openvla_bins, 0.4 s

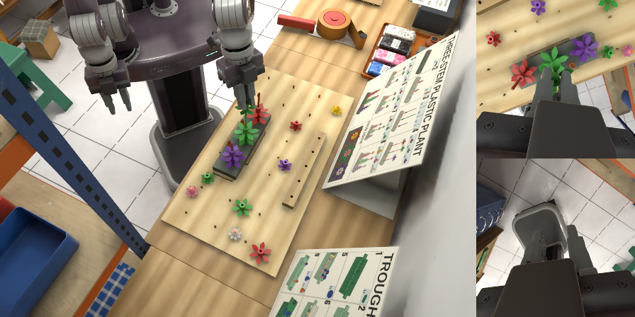R -309 -137 936, 5 62 79, -97 23 -12, 32. L 19 -136 857, 14 68 72, -86 44 -25, 13. Camera 873, -1 -50 -87

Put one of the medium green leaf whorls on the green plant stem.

128 128 128 128 128 128 85 128 155 174 128 128 128 1
